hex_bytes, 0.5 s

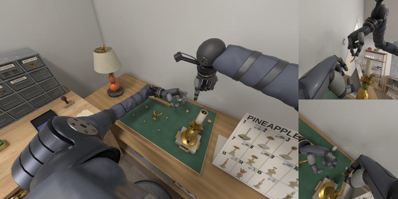R 221 329 357, -1 98 -21, 58 17 79, 0, tips 15 37 124, 16 53 126, 6 44 71, -10 40 64, -22 39 58. L 177 414 376, 49 25 -84, -75 60 -26, 12, tips 18 -28 106, 17 -66 108, 7 -43 74, -10 -40 66, -21 -39 59. Base. Camera 612, 0 71 70, 100 0 0

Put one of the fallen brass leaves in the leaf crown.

6EA83D79AA17A1BB6CFFF800800800800800800800800800800800800800800800800800800800800800DEF800800800800800800800800800800800800800800800800800800
